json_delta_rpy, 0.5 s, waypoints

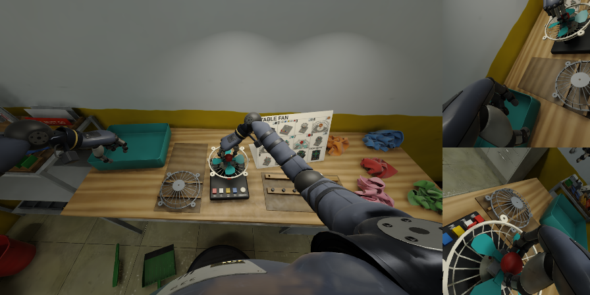R 542 -143 152, 2 -1 -100, -9 100 -1, 31, tips 15 23 124, 24 69 125, 6 68 125, -10 43 56, -22 42 51. L 531 298 304, 6 6 -100, -68 74 0, 26, tips 15 -19 124, 15 -76 125, 6 -44 74, -10 -40 66, -21 -39 60. Camera 125 -16 751, 62 -13 -77, -21 -98 0

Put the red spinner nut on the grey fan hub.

{"right": {"position": {"x": 0.0, "y": -0.8, "z": -5.6}, "rotation": {"roll": 0.6, "pitch": 0.4, "yaw": 0.0}, "grip": 0.16, "thumb": {"thumb_x": 2.4, "thumb_y": 29.7, "thumb_z": -9.0}, "index": {"index_x": -2.0, "index_y": -15.8, "index_z": -4.5}, "middle": {"middle_x": -1.0, "middle_y": -13.3, "middle_z": -4.4}, "ring": {"ring_x": -0.1, "ring_y": -0.4, "ring_z": 0.1}, "little": {"little_x": 0.6, "little_y": -0.8, "little_z": 0.3}}, "left": {"position": {"x": 0.0, "y": 0.1, "z": -0.9}, "rotation": {"roll": 0.0, "pitch": 0.0, "yaw": 0.4}, "thumb": {"thumb_x": -0.1, "thumb_y": -0.2, "thumb_z": 0.0}, "index": {"index_x": 0.0, "index_y": 0.0, "index_z": -0.1}, "middle": {"middle_x": 0.0, "middle_y": -0.1, "middle_z": 0.2}, "ring": {"ring_x": 0.0, "ring_y": -0.1, "ring_z": 0.1}, "little": {"little_x": 0.3, "little_y": 0.1, "little_z": 0.0}}}
